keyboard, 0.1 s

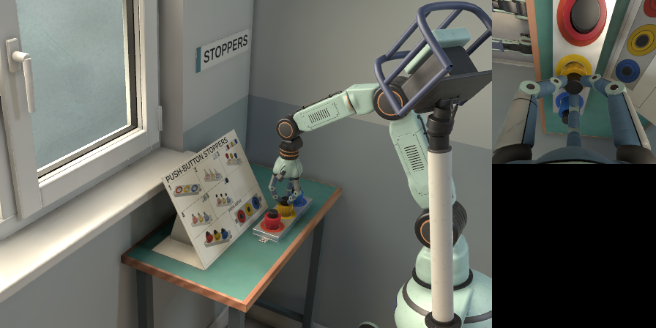R 177 917 1615, 1 100 -1, -64 2 77, 24, tips 0 -20 147, 17 10 147, -18 10 146. Base. Camera 997, 2 44 90, 100 -5 0

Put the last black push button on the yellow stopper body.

> z5 thumb 0 -2 0 index 2 1 0 middle -2 1 0
